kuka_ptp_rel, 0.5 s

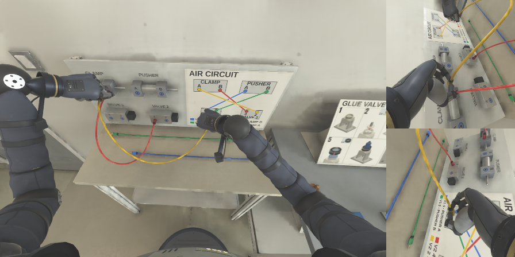R joints 29 22 -41 117 18 -74 -27, 544 -61 167, 57 -24 -78, 40 92 2, 3, tips 17 34 106, 18 58 108, 6 45 63, -10 43 55, -22 42 50. L joints 30 34 13 110 65 -95 -73, 555 338 303, 63 12 -76, -23 97 -3, 4, tips 17 -33 106, 18 -59 108, 7 -46 62, -10 -44 55, -23 -42 51. Torso joints 795. Base. Camera 127 2 651, 64 1 -77, 2 -100 0

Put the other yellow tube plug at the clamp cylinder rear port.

R: PTP_REL {A1 0.83, A2 -8.80, A3 -7.32, A4 -10.77, A5 1.44, A6 14.68, A7 -5.15}
R: GRIP(0.0)
R: SET_thumb({thumb_x 1.3, thumb_y 10.1, thumb_z -6.6})
R: SET_index({index_x 1.8, index_y -8.9, index_z -7.6})
R: SET_little({little_x -0.3, little_y 0.0, little_z 1.1})
L: PTP_REL {A1 2.92, A2 6.29, A3 4.45, A4 -17.92, A5 12.42, A6 -3.73, A7 -18.40}
L: GRIP(0.3)
